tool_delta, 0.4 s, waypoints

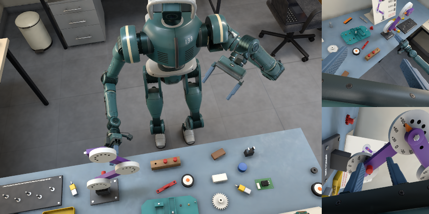R -286 1181 455, 11 -7 -99, 52 -85 12, 45. L 178 857 625, -59 55 -58, -74 -8 67, 110. Base. Camera 1308, -4 84 54, 100 5 0

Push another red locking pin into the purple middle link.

R545528497491543471500 L500500500
